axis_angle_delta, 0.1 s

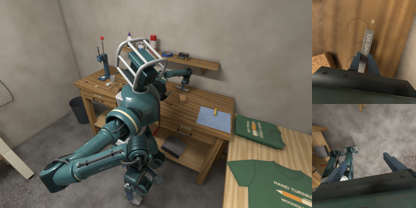R 269 -398 260, 0 0 -100, 0 -100 0, 110. L 87 760 46, -20 7 -98, 7 100 6, 23. Base. Camera 424 -623 836, -34 73 -59, 89 45 5

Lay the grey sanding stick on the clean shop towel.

right position: 0.0 0.0 0.0
left position: 3.2 -1.7 0.2; rotation: 0.45 0.08 -0.89 16.3; gripper: 0.0
